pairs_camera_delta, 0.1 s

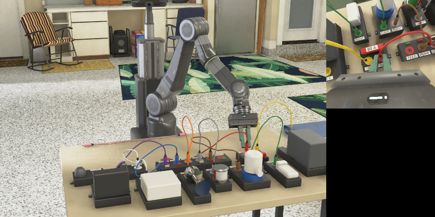R 319 139 1707, 6 95 -30, -100 4 -8, 12. Base. Camera 710, -1 -95 -30

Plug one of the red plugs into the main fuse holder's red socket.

position x=-1 y=+4 z=+1 grip=-12
